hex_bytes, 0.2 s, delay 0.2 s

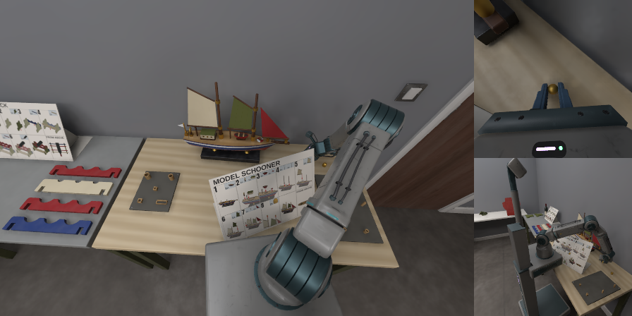R 327 776 640, -41 82 39, 68 0 73, 20. Base. Head -7 51. Camera 800, 0 78 63, 100 0 0

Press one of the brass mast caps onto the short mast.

83A8017AE800800800FFF800800800800800
